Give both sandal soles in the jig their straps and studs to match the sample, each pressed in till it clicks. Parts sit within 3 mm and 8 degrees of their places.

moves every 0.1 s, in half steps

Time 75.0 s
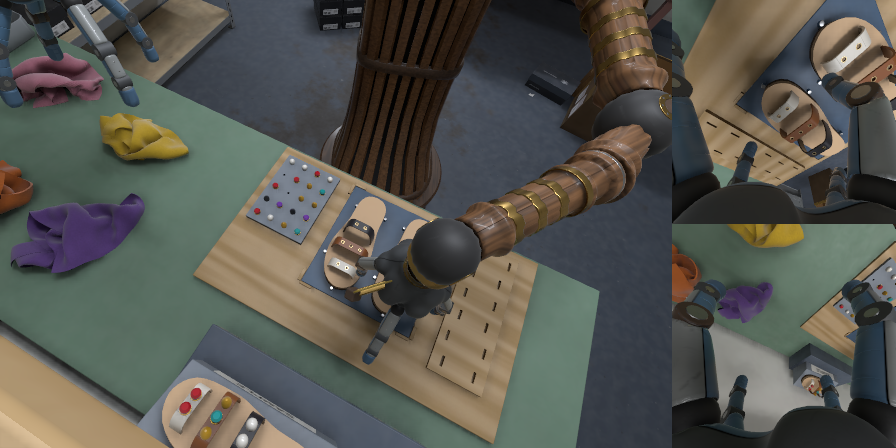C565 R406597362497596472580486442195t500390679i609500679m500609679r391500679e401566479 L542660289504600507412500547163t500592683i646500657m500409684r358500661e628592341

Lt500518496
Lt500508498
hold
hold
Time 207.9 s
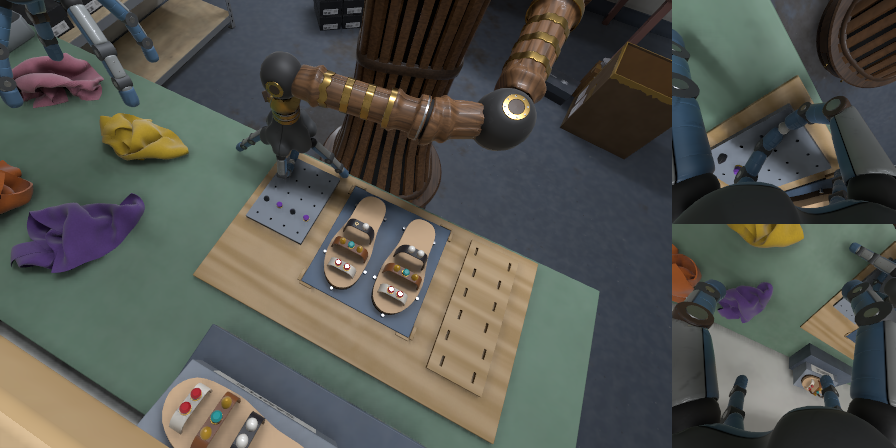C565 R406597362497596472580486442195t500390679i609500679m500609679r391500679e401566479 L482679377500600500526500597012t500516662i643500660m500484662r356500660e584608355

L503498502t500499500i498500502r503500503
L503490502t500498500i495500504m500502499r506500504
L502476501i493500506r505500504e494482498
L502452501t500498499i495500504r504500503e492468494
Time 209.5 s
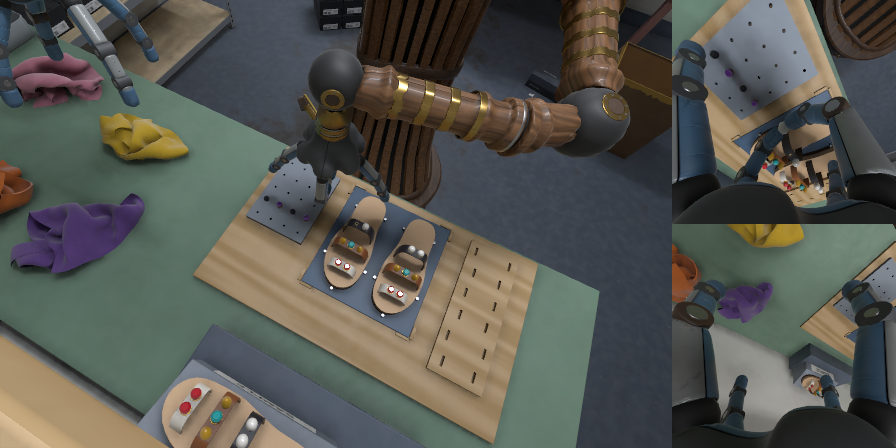C565 R406597362497596472580486442195t500390679i609500679m500609679r391500679e401566479 L507653345500600500526500596011t500515663i630500670m500484662r371500670e611594343

L559498429
L554500436
L549498442
L537498457
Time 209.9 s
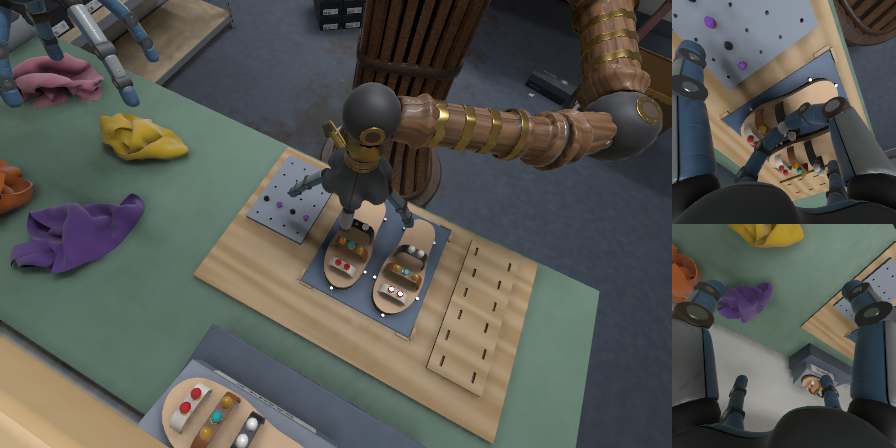C565 R406597362497596472580486442195t500390679i609500679m500609679r391500679e401566479 L519653330500600500526500596011t500515663i630500670m500484662r371500670e622594341

L523500475
L512502489
L504504498e496494499
L502504501
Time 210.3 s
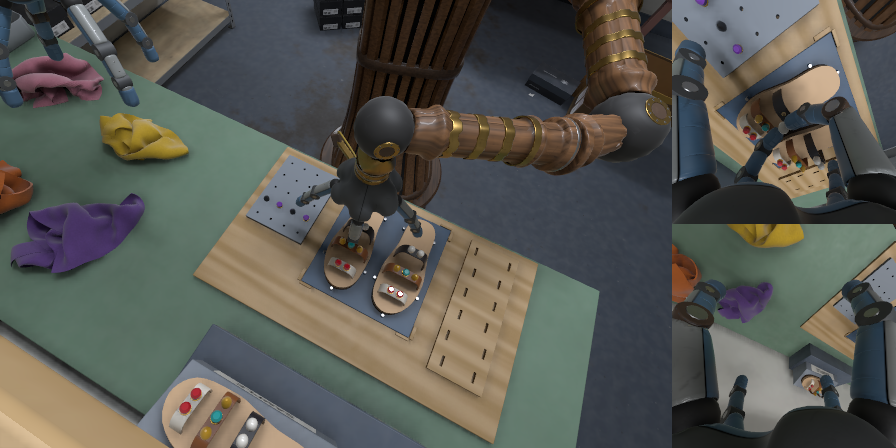C565 R406597362497596472580486442195t500390679i609500679m500609679r391500679e401566479 L522654326500600500526500597011t500515663i630500670m500484662r371500670e625594341

L502502501
L503502502
hold
hold
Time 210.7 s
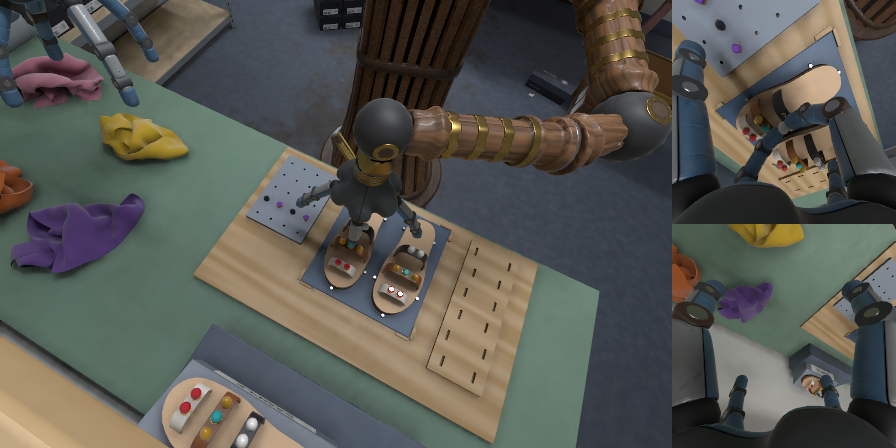C565 R406597362497596472580486442195t500390679i609500679m500609679r391500679e401566479 L522655326500600500526500597011t500515663i630500670m500484662r371500670e625594341

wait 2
L502500501
L502506501
L502510504
L502510504
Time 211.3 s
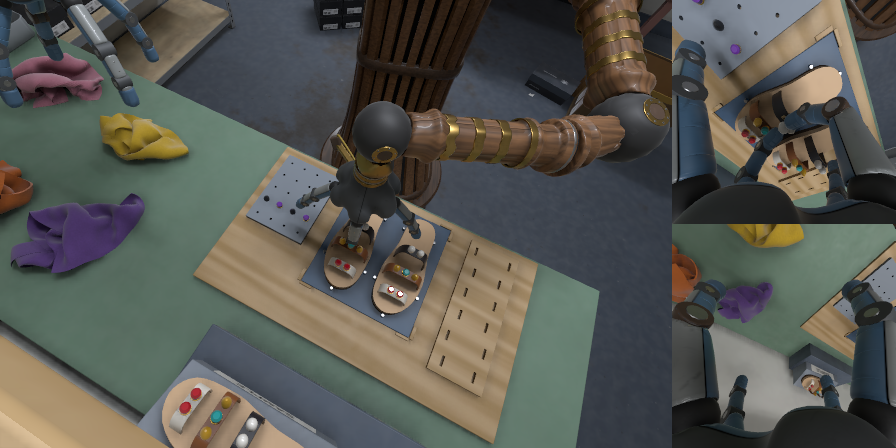C565 R406597362497596472580486442195t500390679i609500679m500609679r391500679e401566479 L522657326500600500526500597011t500515663i630500670m500484662r371500670e625595341

L502508501
L502508501
L503508502
L503508502
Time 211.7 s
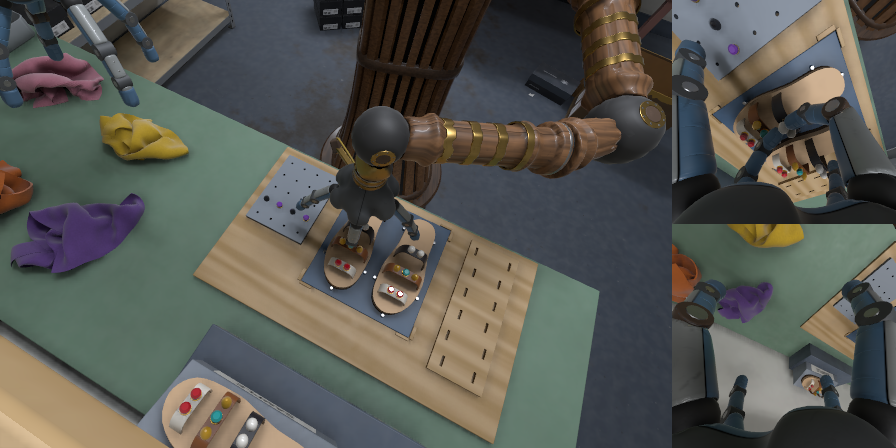C565 R406597362497596472580486442195t500390679i609500679m500609679r391500679e401566479 L522659326500600500526500597011t500515663i630500670m500484662r371500670e625596342

L502508501
L502508501
L503506502
L503506502
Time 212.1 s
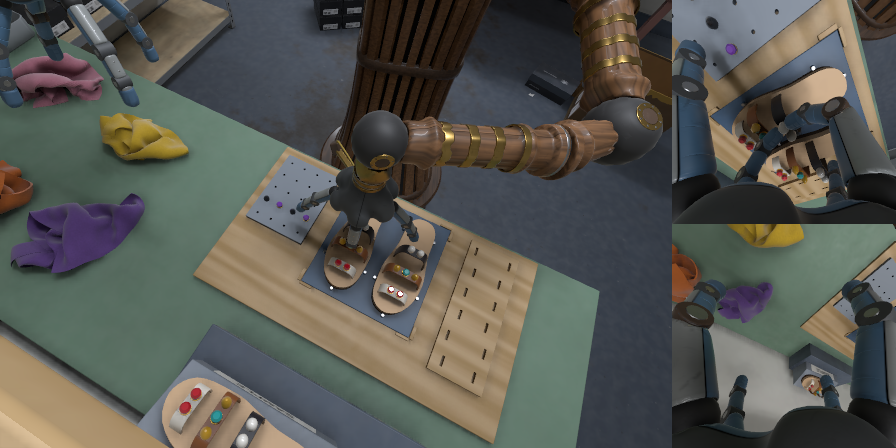C565 R406597362497596472580486442195t500390679i609500679m500609679r391500679e401566479 L522661326500600500526500597011t500515663i630500670m500484662r371500670e625597342

L502506501
L502506501
L502504501
L502504501
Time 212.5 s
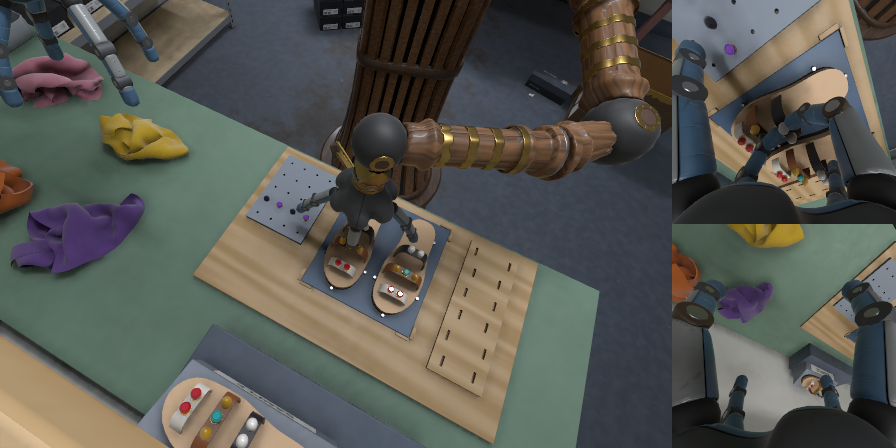C565 R406597362497596472580486442195t500390679i609500679m500609679r391500679e401566479 L522662326500600500526500597011t500515662i630500670m500484662r371500670e625598342

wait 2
L502500501t500499500m500501500
L502498501t500500501m500501500
L502498501t500501500m500499500
L502496501t500502500m500498500
L502486501
L503472502t500501499
